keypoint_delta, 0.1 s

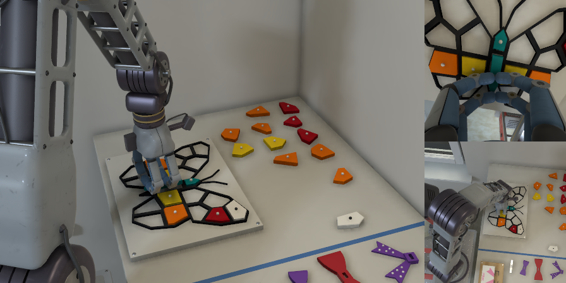R -142 635 871, 0 100 0, 51 0 -86, 0, tips 18 -8 130, 18 8 130, -18 6 130, -18 -6 130. Base. Camera 1468, -3 52 85, 100 5 0

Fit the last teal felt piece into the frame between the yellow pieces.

R500501500500500501500500501t500503498i500495497m500496498r500503498
